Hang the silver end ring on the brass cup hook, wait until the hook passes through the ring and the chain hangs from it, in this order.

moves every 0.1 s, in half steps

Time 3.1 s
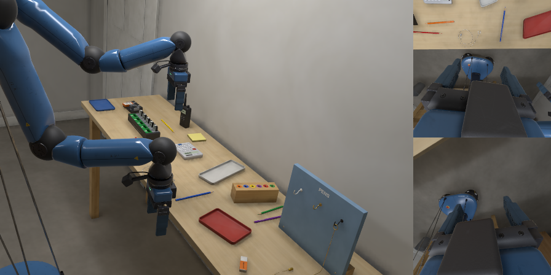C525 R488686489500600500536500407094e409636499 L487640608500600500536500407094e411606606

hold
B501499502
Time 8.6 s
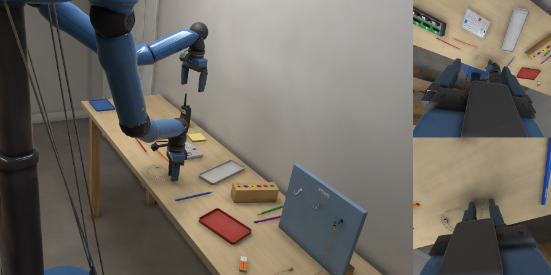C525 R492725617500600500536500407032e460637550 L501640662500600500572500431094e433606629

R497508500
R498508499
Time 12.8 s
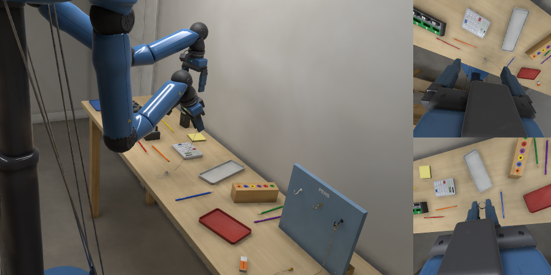C525 R513663612536588531555507417018e452642531 L501640662500600500572500431094e433606629

R536392492513492479500
R535390493513492479500
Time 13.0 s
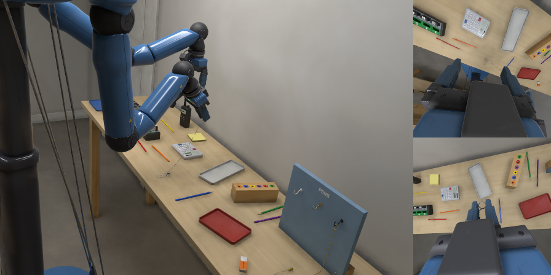C525 R518648610543582538559507420018e453641532 L501640662500600500572500431094e433606629

R535390493513490479500
R535390493514490480500
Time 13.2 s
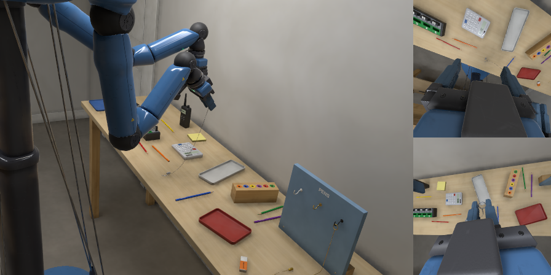C525 R522635610547576544563506422018e455641534 L501640662500600500572500431094e433606629

R533392492514492480500
R533392489514492480500
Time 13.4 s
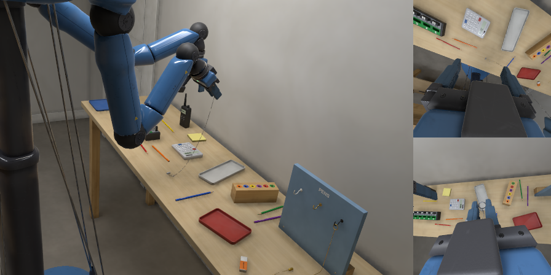C525 R525626609550571548565506424018e458640537 L501640662500600500572500431094e433606629

R536392486514492480500
R538396480513494482500
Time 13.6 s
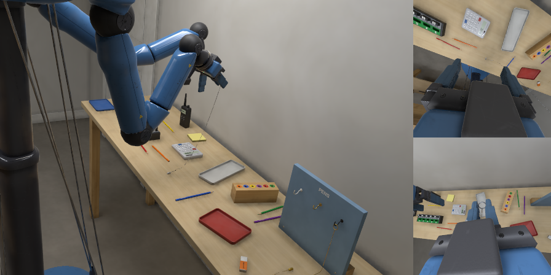C525 R530611607555563555568504427018e463639540 L501640662500600500572500431094e433606629

R543402471510494482500
R551412456507496485500
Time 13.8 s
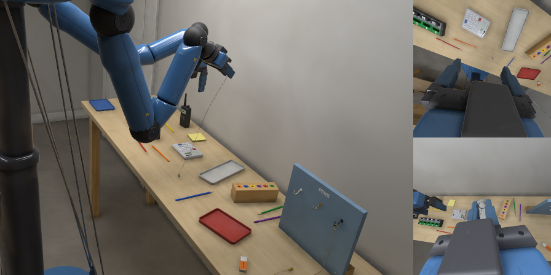C525 R535600603557558558570502429018e469637543 L501640662500600500572500431094e433606629

R557422443508498488500
R560438433507500492500
